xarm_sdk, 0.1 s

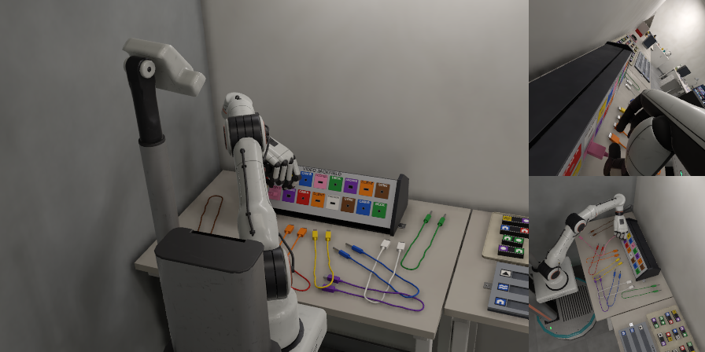R 634 200 107, -17 1 -99, -5 -100 -1, 13, tips 24 43 155, 24 91 157, 9 63 96, -14 59 83, -31 57 76. Base. Camera -1006 -509 1178, 79 36 -50, 38 -92 -7
arm.set_servo_cartesian([633.7, 200.2, 106.7, -179.6, 9.6, -2.5])
arm.set_gripper_position(82)
arm.move_thumb(24.0, 42.7, 154.9)
arm.move_index(24.4, 91.3, 157.0)
arm.move_middle(9.2, 63.0, 96.1)
arm.move_ring(-14.3, 59.3, 82.9)
arm.move_little(-31.2, 56.7, 75.6)
base.move(0.0, 0.0, 0.0)

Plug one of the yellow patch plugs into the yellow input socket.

arm.set_servo_cartesian([622.4, 155.6, 125.8, -179.7, 9.8, -2.6])
arm.set_gripper_position(85)
arm.move_thumb(23.7, 42.0, 155.1)
arm.move_index(24.0, 91.5, 156.9)
arm.move_middle(9.2, 62.0, 104.1)
arm.move_ring(-14.3, 57.3, 91.9)
arm.move_little(-30.2, 55.7, 82.6)
base.move(-0.1, 0.0, 0.0)
